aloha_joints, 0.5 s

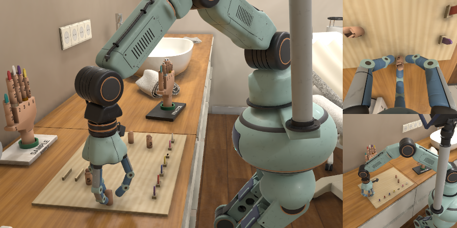R joints -50 48 75 -8 52 -88, 374 473 39, 0 0 -100, -80 61 0, 29, tips 0 -23 147, 20 11 146, -19 11 147. Torso joints 272. Base. Camera 150 1108 482, 12 -93 -36, -99 -12 -1
[-0.875, 0.836, 1.301, -0.135, 0.914, -1.539, 0.20, 0.000, -0.023, 0.147, 0.020, 0.011, 0.146, -0.019, 0.011, 0.147, 0.272, 0.000, 0.000, 0.000]

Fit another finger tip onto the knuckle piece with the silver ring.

[-0.874, 0.836, 1.303, -0.136, 0.911, -1.540, 0.13, 0.000, -0.017, 0.147, 0.016, 0.009, 0.146, -0.014, 0.009, 0.147, 0.272, 0.000, 0.000, 0.000]
